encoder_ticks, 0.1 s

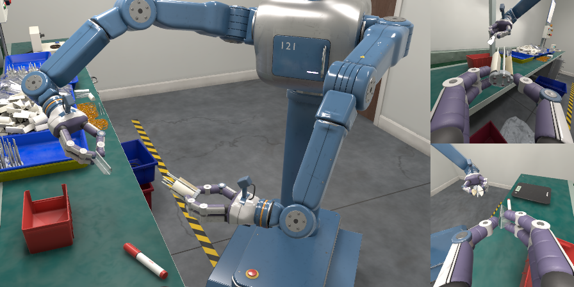R joints 113 38 52 47 -81 -34, 652 -363 185, 29 84 -46, 95 -33 0, 8, tips 0 -14 145, 12 11 147, -12 11 147. L joints 90 -11 51 99 -83 -52, 622 -117 111, 0 -100 0, -100 0 0, 35, tips 0 26 145, 12 -27 147, -12 -25 147. Torso joints 670. Camera 1336 231 668, -81 -34 -47, -39 92 0
3333,2483,2645,2580,1126,1662,8,0,-14,145,12,11,147,-12,11,147,3070,1918,2624,3171,1105,1454,35,0,26,145,12,-27,147,-12,-25,147,670

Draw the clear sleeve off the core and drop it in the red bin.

3339,2500,2633,2577,1203,1722,0,0,-10,144,12,8,145,-12,8,146,3069,1918,2623,3171,1105,1455,20,0,19,144,12,-21,146,-12,-21,146,670
